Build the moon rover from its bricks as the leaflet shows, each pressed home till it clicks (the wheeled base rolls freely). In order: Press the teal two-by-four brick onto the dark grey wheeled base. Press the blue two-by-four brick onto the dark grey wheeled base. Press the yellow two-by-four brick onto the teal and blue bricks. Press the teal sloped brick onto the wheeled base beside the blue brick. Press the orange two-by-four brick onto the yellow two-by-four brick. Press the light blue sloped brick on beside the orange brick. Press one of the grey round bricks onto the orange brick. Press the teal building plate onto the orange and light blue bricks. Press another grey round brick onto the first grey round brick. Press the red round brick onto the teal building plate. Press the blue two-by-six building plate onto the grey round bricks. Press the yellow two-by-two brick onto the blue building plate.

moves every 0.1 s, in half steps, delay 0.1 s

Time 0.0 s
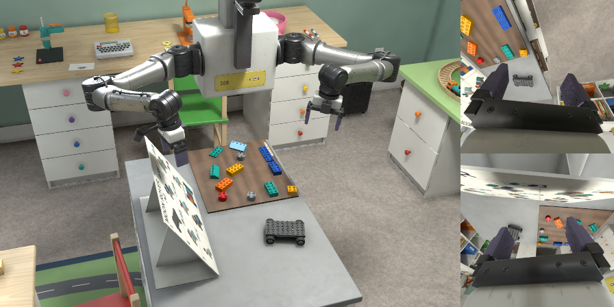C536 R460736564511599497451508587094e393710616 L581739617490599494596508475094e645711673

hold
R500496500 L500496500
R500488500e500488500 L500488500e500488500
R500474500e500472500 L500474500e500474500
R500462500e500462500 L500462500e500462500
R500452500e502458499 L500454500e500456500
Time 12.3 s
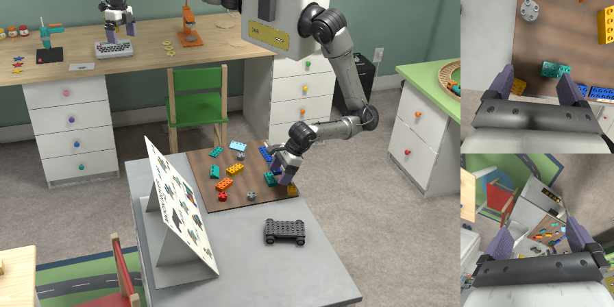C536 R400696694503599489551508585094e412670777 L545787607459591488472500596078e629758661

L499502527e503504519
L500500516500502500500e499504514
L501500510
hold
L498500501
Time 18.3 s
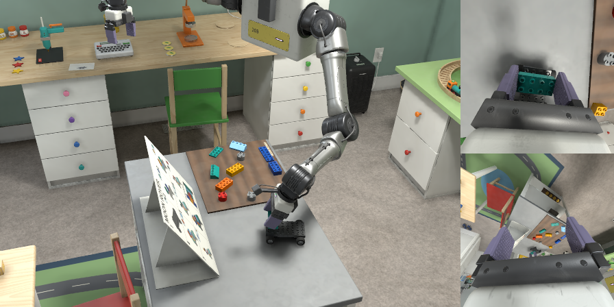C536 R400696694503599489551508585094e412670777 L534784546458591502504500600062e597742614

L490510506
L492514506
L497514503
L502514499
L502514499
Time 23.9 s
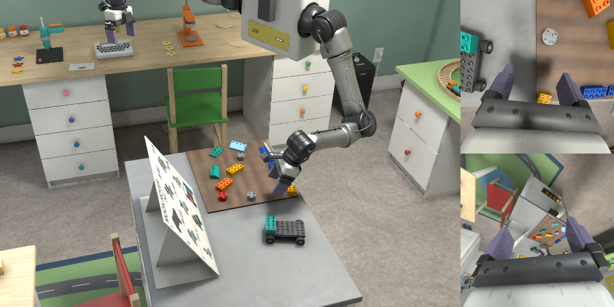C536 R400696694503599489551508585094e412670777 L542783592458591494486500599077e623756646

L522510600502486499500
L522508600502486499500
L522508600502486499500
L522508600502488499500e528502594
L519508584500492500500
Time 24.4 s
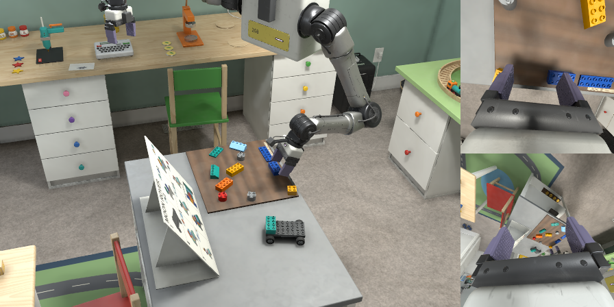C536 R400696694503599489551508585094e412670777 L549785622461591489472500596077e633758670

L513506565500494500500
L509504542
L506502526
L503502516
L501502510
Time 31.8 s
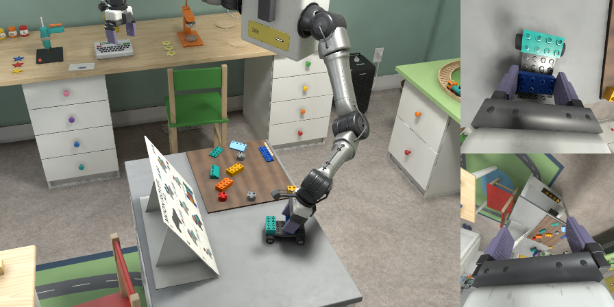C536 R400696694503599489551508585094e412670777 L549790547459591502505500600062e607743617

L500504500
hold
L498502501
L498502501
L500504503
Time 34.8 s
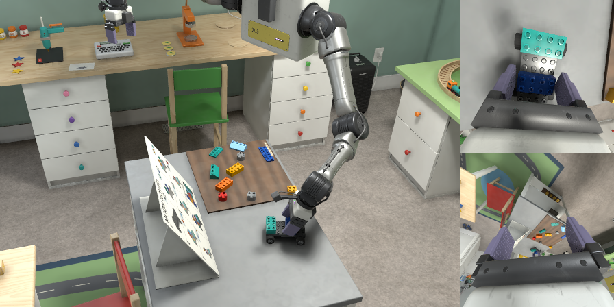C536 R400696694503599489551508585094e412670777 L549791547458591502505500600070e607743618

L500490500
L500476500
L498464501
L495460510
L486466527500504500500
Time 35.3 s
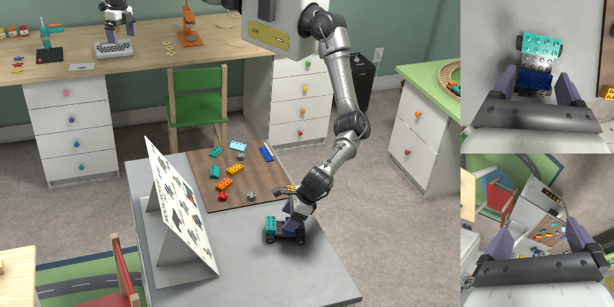C536 R400696694503599489551508585094e412670777 L549784547458591502505500600070e609742617

L478478548500508500507e511514519
L467490570500516500500e508522528
L459498585501524502500
L454502591501530502500
L454506594501532502500
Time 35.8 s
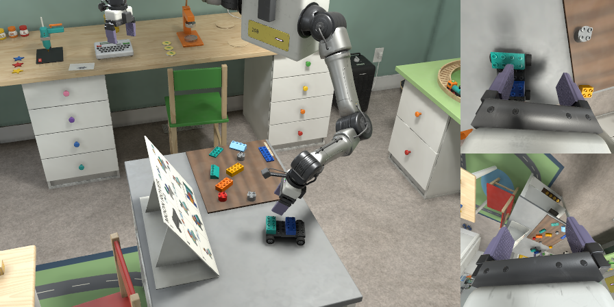C536 R400696694503599489551508585094e412670777 L539781566459591509522500598077e612747624

L454506594501530502500
L454506594501530502500
L456506593500532500500
L456508593500532500500
L456506593501530502500e481520521
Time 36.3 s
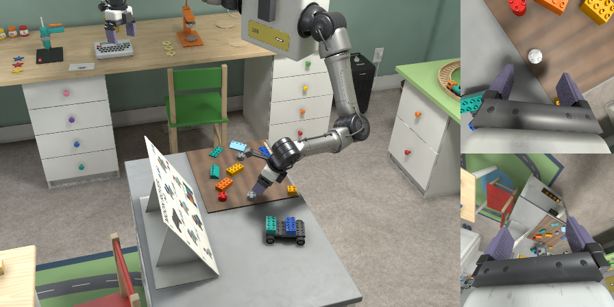C536 R400696694503599489551508585094e412670777 L527783592463591520549501587077e610751629

L456506593501530502500e477522522
L456506593501530502500
L457506589501528502500
L466504574500522500500
L473504557500514500500
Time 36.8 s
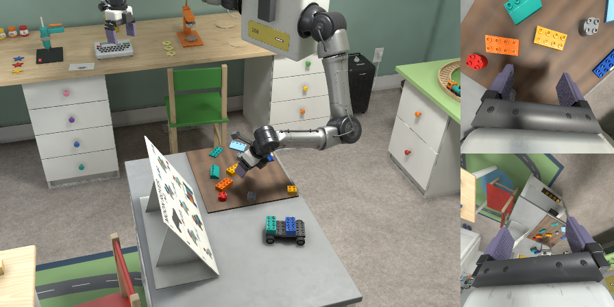C536 R400696694503599489551508585094e412670777 L515785617469590529570501571077e604756634

L481502537
L487502524503502500500
L492500515
L497500508500500500500
hold
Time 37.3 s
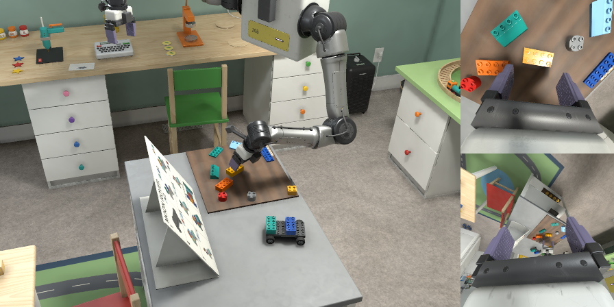C536 R400696694503599489551508585094e412670777 L512785622470590531571500570077e602757636

hold
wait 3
L495506504
L488512510
L478520521
L474528528500502500500
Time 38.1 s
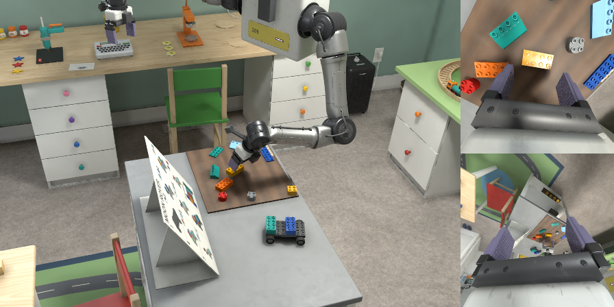C536 R400696694503599489551508585094e412670777 L511787623470590531571500570077e600759637

L477534525e480514523
L482534518
L489528512
L497520505
L500510500
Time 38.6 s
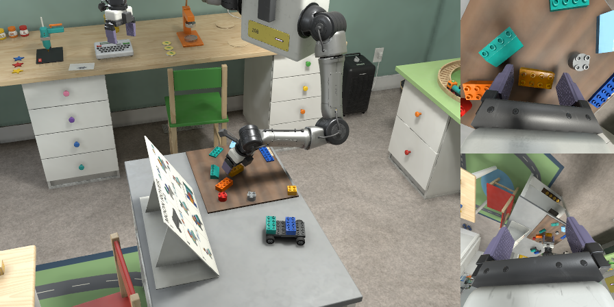C536 R400696694503599489551508585094e412670777 L506795629470590531572500569077e596761641

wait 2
L500500500500500500460
L500500500500500500460
L500502500500500500460
hold
L500500500
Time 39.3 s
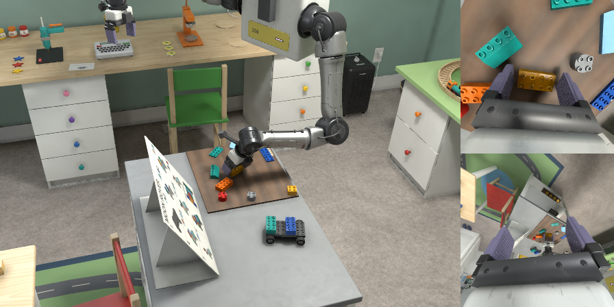C536 R400696694503599489551508585094e412670777 L506796629470590531572500569069e596761641

L500500500500500500460
L500500500500500500490
L500500500500500500490
L500500500500500500490
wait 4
L500488500
L502474499
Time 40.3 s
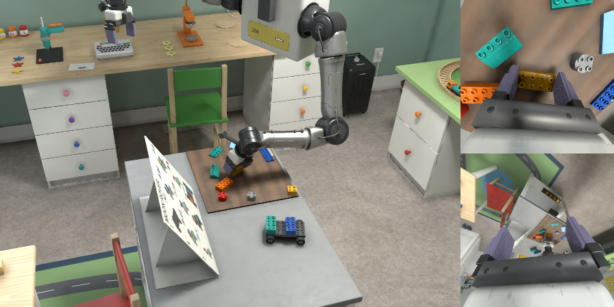C536 R400696694503599489551508585094e412670777 L506795629470590531572500569062e596761641

L502460496
L503454492
L510458475500496500500
L519466455500494500500
L528474431499486498500
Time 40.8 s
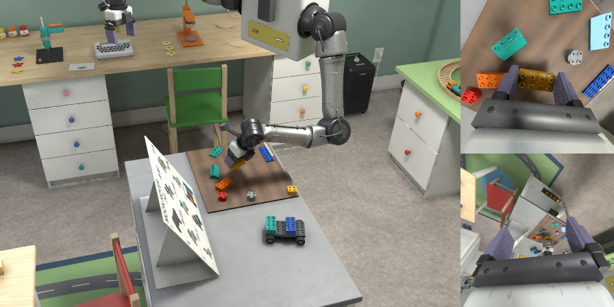C536 R400696694503599489551508585094e412670777 L509784622469590529569501572062e598758636

L535480415497478497500e519484479
L540488408497474497500e521486482
L541492407497472497500
L542492404496470495500
L540492402498470494500
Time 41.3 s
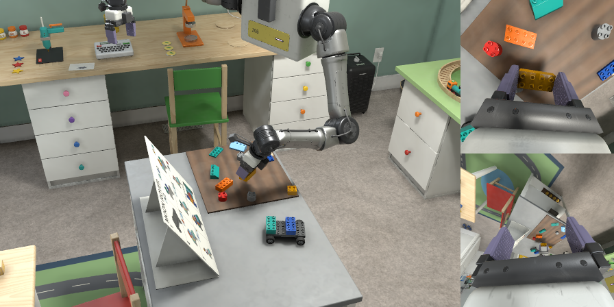C536 R400696694503599489551508585094e412670777 L519781599466592520551500586062e604754630

L540492402498472494500
L542492404497472497500
L540492405497472497500e503482479
L543492406498472494500
L540492405498472494500
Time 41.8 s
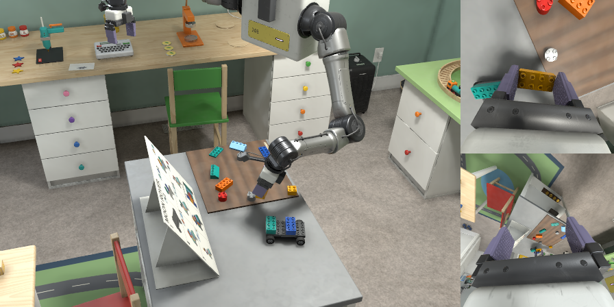C536 R400696694503599489551508585094e412670777 L530779573466593510527500596062e606748623

L542494404498472494500
L541496407499474496500
L538502415497478497500
L528508434499484498500
L518514456
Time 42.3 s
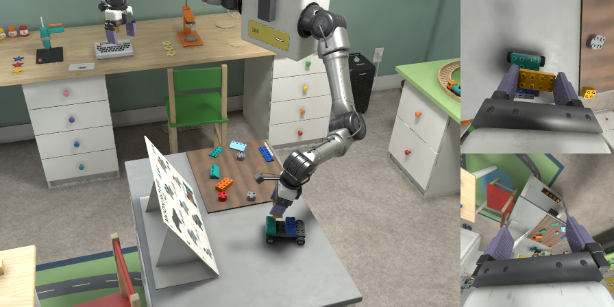C536 R400696694503599489551508585094e412670777 L541779549467595502505500600062e603741615

L509518477499498498500
L503518492
L502514499
L500510500
L500504500
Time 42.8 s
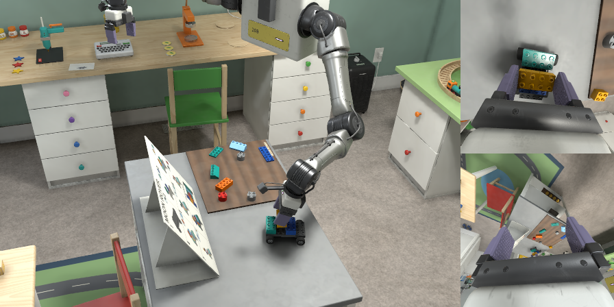C536 R400696694503599489551508585094e412670777 L542783547468595501505500600062e602741614

hold
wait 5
L500504500
L501508502
L501512502
L500512500
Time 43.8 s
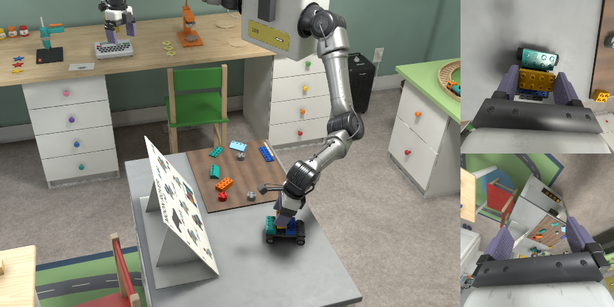C536 R400696694503599489551508585094e412670777 L542784547468595501505500600062e602741615

L499510498
L497506500
hold
L498500501
L497500500
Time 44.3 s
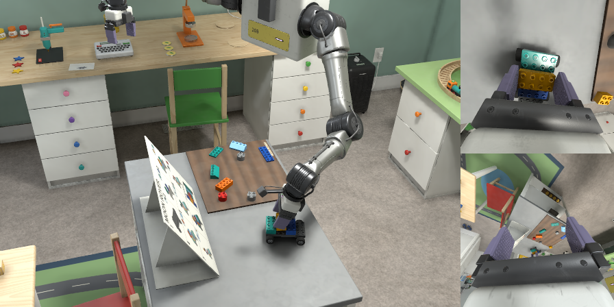C536 R400696694503599489551508585094e412670777 L542786547468595501505500600062e601741615

L496502501500500503500
L497502500501500507500
L500504500501500510500
L503504500500500513500
L503506500500500513500
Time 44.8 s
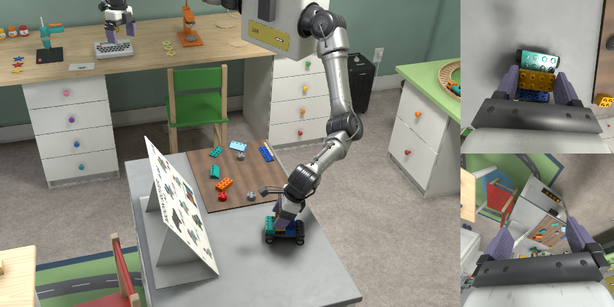C536 R400696694503599489551508585094e412670777 L541786547462592501505500600062e602742616

L503508500501500510500
L500510500501500507500
L500508500
L500508500
L500506500
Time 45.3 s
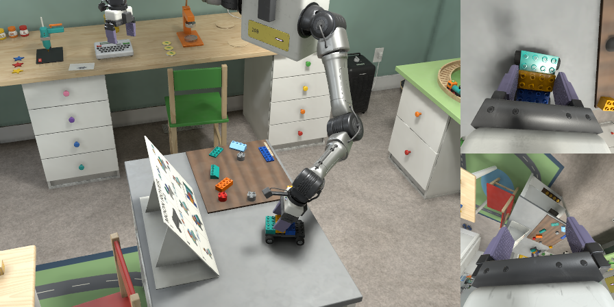C536 R400696694503599489551508585094e412670777 L542789547457590502505500600062e602743617

L498504501
L500504503
L501504504
L501504502
L500504500
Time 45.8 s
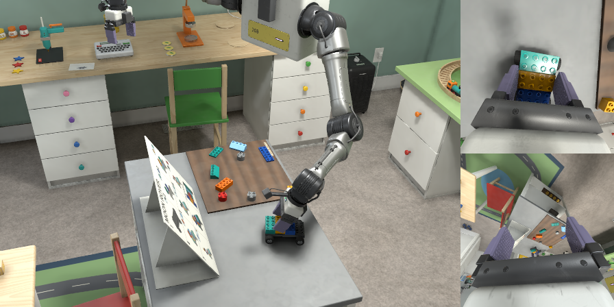C536 R400696694503599489551508585094e412670777 L541789547457590502505500600062e602744617

L500508500
L501512502
L501516504
L502522506
L502526509502500499500
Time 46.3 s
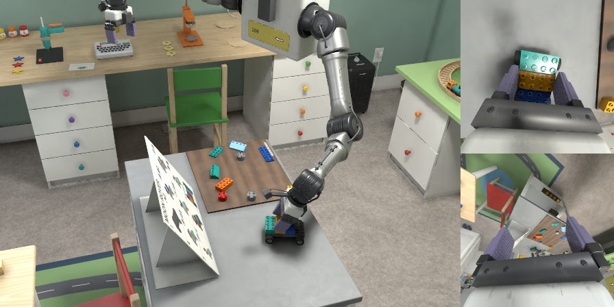C536 R400696693503599489551508585094e412670777 L541790547456590502505500600062e602744617

L502530512
L502530514503500497500
L503534516
L503536516
hold
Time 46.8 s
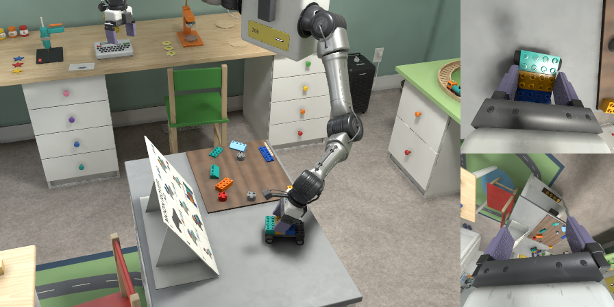C536 R400696693503599489551508585094e412670777 L541790547456590502505500600062e602744618

hold
hold
L501522510
L500512506502500499500
L500506503500500500500
L500502500500500500510
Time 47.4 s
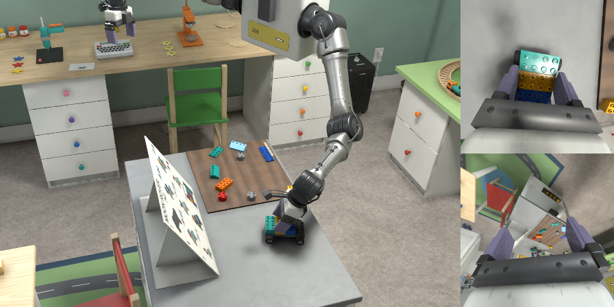C536 R400696694503599489551508585094e412670777 L541790547456590502505500600062e602744617

L500500500500500500508
hold
hold
hold
hold
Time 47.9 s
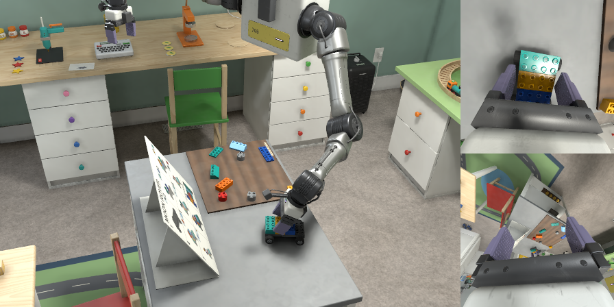C536 R400696694503599489551508585094e412670777 L541790547456590502505500600070e602744617

L500498500
L500488500
L500474500
L498464504
L495460512
L482468534e506512513
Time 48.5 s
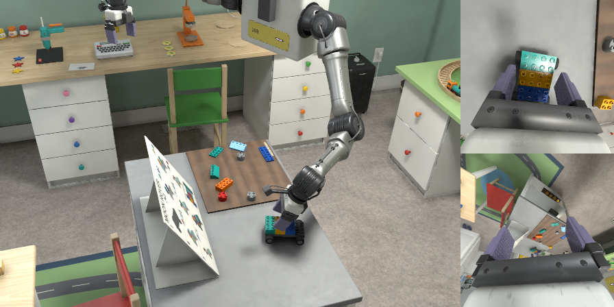C536 R400696694503599489551508585094e412670777 L541783548456590502505500600070e604743617

L466480555500500497507
L453494577500500494500
L448504587501500492500
L446508591501498492500
L444510592499498490500
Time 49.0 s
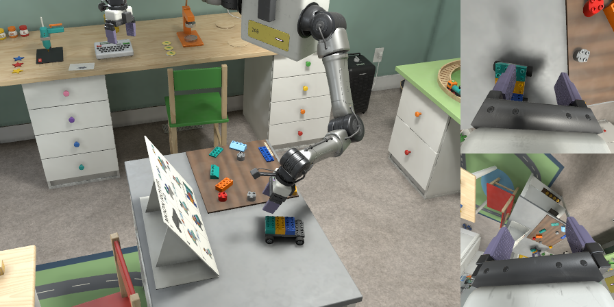C536 R400696694503599489551508585094e412670777 L530781566461592501504500600075e604750625

L447510592499500490500
L446510591501500492500e472528535
L446510591501500492500e466528534
L444510592501498492500e463526534
L446510591499498490500e462522532
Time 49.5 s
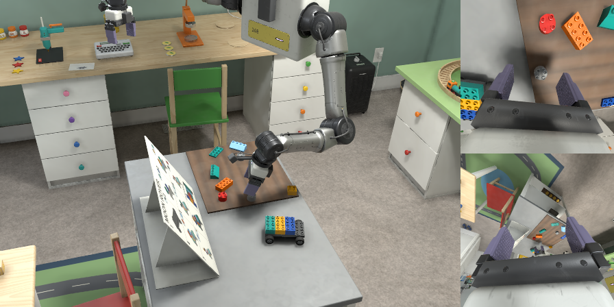C536 R400696694503599489551508585094e412670777 L516783590469595500503500600077e596757634

L447510589501500489500e458520534
L447508589502500490500
L447508589501500492500
L456508577499500493500
L466506558
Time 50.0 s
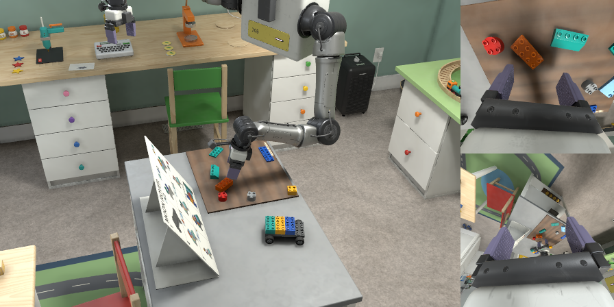C536 R400696694503599489551508585094e412670777 L500786616478598500502500600077e585762643

L477504538
L485502526502500499500
L492502515
L494500508
hold
